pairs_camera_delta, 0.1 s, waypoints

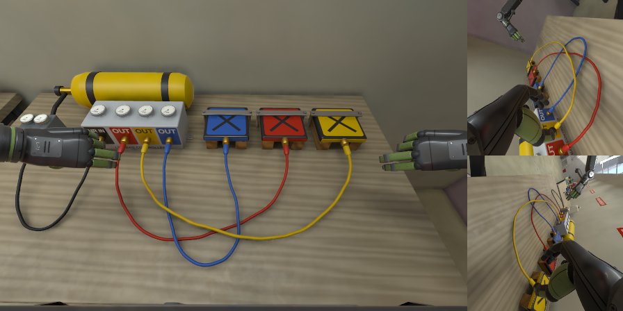R 378 17 479, 0 12 99, -100 1 0, 48, tips 15 15 124, 24 78 126, 6 79 125, -10 40 66, -21 39 60. L -307 12 485, 0 11 99, -100 0 0, 47, tips 15 -16 124, 23 -78 126, 6 -78 125, -10 -40 66, -21 -39 59. Base. Head 0 53. Camera 1418, 0 -60 -80

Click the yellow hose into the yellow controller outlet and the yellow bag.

done
